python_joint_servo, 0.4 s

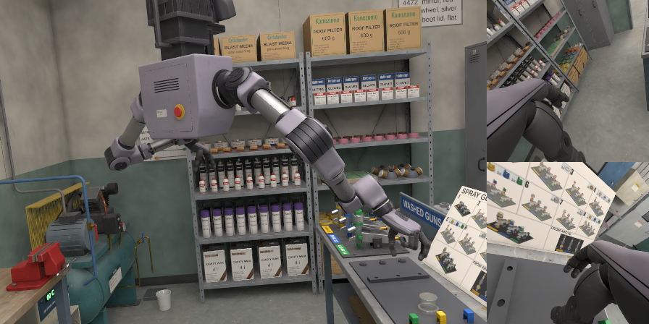R joints -43 56 97 6 -58 114, 227 -643 125, 0 0 -100, 18 -98 0, 58, tips 15 10 124, 24 83 125, 5 83 125, -11 40 66, -27 38 60. L joints -15 48 137 28 -76 34, 401 362 322, 0 0 -100, -100 0 0, 96, tips 15 12 123, 26 -105 124, 5 -106 125, -16 -106 122, -40 -102 103. Torso joints 694. Base. Camera -932 -1012 583, 76 64 -13, 64 -77 -8
right.servo_j([-0.749, 0.973, 1.689, 0.104, -1.016, 1.991])
right.gripper.move(0.058)
right.move_thumb(0.015, 0.010, 0.124)
right.move_index(0.024, 0.083, 0.125)
right.move_middle(0.005, 0.083, 0.125)
right.move_ring(-0.011, 0.040, 0.066)
right.move_little(-0.027, 0.038, 0.060)
left.servo_j([-0.270, 0.835, 2.393, 0.485, -1.327, 0.594])
left.gripper.move(0.096)
left.move_thumb(0.015, 0.012, 0.123)
left.move_index(0.026, -0.105, 0.124)
left.move_middle(0.005, -0.106, 0.125)
left.move_ring(-0.016, -0.106, 0.122)
left.move_little(-0.040, -0.102, 0.103)
torso.move(0.694)
base.move(0.000, 0.000, 0.000)

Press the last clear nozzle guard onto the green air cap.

right.servo_j([-0.851, 0.985, 1.442, 0.064, -0.707, 2.070])
right.move_thumb(0.014, 0.010, 0.124)
right.move_index(0.024, 0.084, 0.126)
right.move_middle(0.005, 0.084, 0.125)
right.move_little(-0.027, 0.038, 0.059)
left.servo_j([-0.270, 0.835, 2.393, 0.484, -1.328, 0.594])
